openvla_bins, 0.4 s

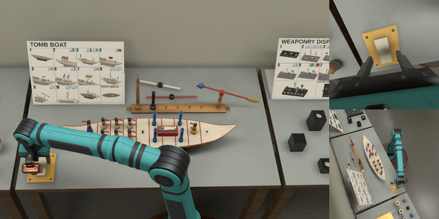R -511 211 1841, -4 58 82, 100 -1 6, 66. Camera 1696, 5 -59 -81

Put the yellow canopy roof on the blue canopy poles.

128 131 132 128 128 128 152
